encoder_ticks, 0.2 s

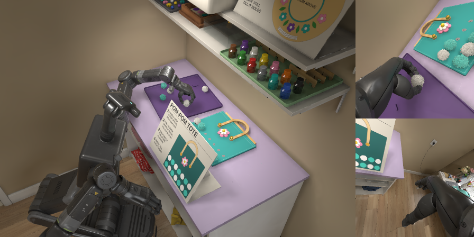R joints 57 111 17 123 118 -94 37, 320 -345 1044, 0 0 -100, 100 0 0, 96, tips 15 -12 123, 21 106 124, 4 106 125, -13 107 122, -28 104 102. L joints 115 94 -72 119 83 -82 31, 449 443 891, 0 0 -100, -99 -12 0, 28, tips 15 -26 124, 24 -69 125, 6 -69 125, -10 -42 56, -22 -42 51. Torso joints 102. Base. Camera 514 -955 2060, -6 73 -68, 100 6 -3
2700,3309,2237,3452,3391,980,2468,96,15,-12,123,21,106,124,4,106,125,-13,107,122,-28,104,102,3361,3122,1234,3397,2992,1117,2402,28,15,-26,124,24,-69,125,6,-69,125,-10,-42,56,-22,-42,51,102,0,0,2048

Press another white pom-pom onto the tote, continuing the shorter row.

2700,3309,2237,3452,3391,980,2468,96,15,-12,123,21,106,124,4,106,125,-13,107,122,-28,104,102,3345,3017,1243,3411,2945,1090,2513,13,18,-58,111,22,-52,120,6,-53,119,-10,-42,56,-21,-41,52,102,0,0,2048
